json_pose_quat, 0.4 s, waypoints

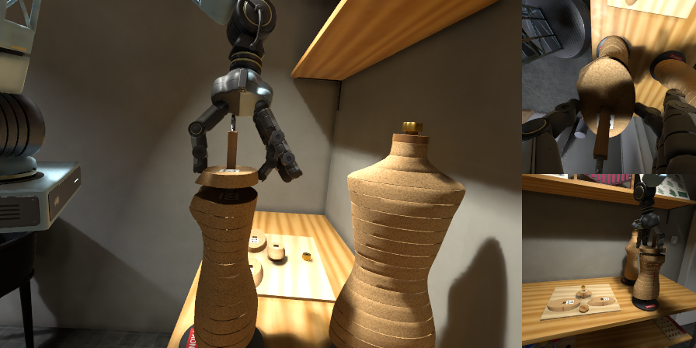R 489 -257 372, -15 -26 -95, 93 -36 -5, 88, tips 0 -60 176, 30 103 173, 0 52 178, -30 106 172. Camera 329 -734 449, 40 90 -17, 92 -40 7
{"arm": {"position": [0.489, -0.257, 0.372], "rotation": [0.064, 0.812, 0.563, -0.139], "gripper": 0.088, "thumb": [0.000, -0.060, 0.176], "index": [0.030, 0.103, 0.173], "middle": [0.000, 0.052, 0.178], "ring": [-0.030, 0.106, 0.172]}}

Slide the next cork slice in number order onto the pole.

{"arm": {"position": [0.490, -0.254, 0.353], "rotation": [0.138, 0.784, 0.553, -0.248], "gripper": 0.070, "thumb": [0.000, -0.049, 0.176], "index": [0.030, 0.108, 0.170], "middle": [0.000, 0.036, 0.177], "ring": [-0.030, 0.108, 0.171]}}
